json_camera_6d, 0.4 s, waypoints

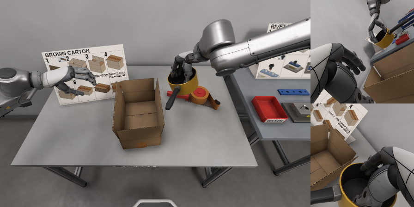R 106 -97 632, -3 72 69, -46 -62 63, 64, tips 13 19 137, 24 102 137, 7 98 136, -10 99 133. L -282 -64 630, 52 31 80, -74 63 24, 59, tips 12 -13 134, 24 -88 135, 7 -89 135, -12 -89 132. Base. Head 0 52. Camera 1508, 0 -62 -79
{"right": {"position": [0.106, -0.097, 0.632], "rotation": [-0.886, 0.297, -0.355, -0.462, -0.623, 0.632], "gripper": 0.064, "thumb": [0.013, 0.019, 0.137], "index": [0.024, 0.102, 0.137], "middle": [0.007, 0.098, 0.136], "ring": [-0.010, 0.099, 0.133]}, "left": {"position": [-0.282, -0.064, 0.630], "rotation": [0.426, 0.712, -0.558, -0.741, 0.628, 0.235], "gripper": 0.059, "thumb": [0.012, -0.013, 0.134], "index": [0.024, -0.088, 0.135], "middle": [0.007, -0.089, 0.135], "ring": [-0.012, -0.089, 0.132]}, "base": [0.000, 0.000, 0.000], "head": [-0.001, 0.902]}

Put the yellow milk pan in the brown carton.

{"right": {"position": [0.032, -0.100, 0.635], "rotation": [-0.804, 0.380, -0.458, -0.594, -0.561, 0.577], "gripper": 0.096, "thumb": [0.009, -0.004, 0.134], "index": [0.025, 0.107, 0.136], "middle": [0.006, 0.108, 0.135], "ring": [-0.011, 0.110, 0.131]}, "left": {"position": [-0.282, -0.064, 0.630], "rotation": [0.426, 0.712, -0.558, -0.741, 0.628, 0.236], "gripper": 0.059, "thumb": [0.012, -0.013, 0.134], "index": [0.024, -0.088, 0.135], "middle": [0.007, -0.089, 0.135], "ring": [-0.012, -0.089, 0.132]}, "base": [0.000, 0.000, 0.000], "head": [-0.001, 0.902]}
